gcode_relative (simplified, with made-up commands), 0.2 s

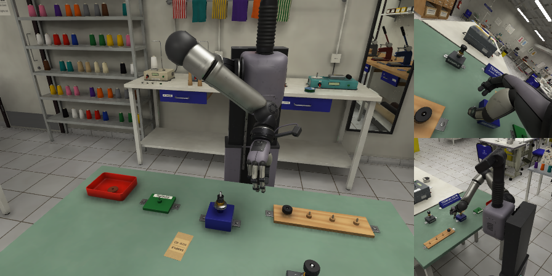R 470 -42 115, 21 11 -97, 88 -45 14, 37, tips 13 15 105, 20 64 105, 5 64 105, -8 34 56. Base. Camera 1029 -161 501, -91 -5 -42, -5 100 0

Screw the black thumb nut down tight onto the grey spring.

G91 G1 X-2.2 Y14.2 Z-6.4 A-1.6 B2.0 C7.8 S37.5
